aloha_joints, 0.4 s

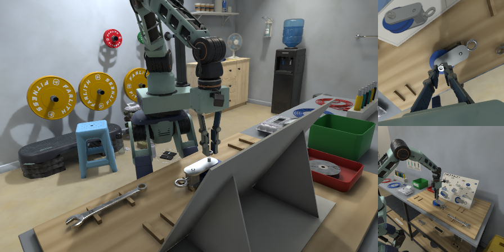R joints 25 42 39 95 -31 55 -163, 556 21 106, 0 0 -100, 14 -99 0, 16. Torso joints 343. Base. Camera 1168 -242 424, -89 29 -35, 32 95 -4
[0.438, 0.740, 0.679, 1.651, -0.544, 0.952, -2.845, 0.12, 0.343, 0.000, 0.000, 0.000]

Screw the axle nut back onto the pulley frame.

[0.440, 0.756, 0.676, 1.644, -0.564, 0.939, -2.875, 0.00, 0.343, 0.000, 0.000, 0.000]
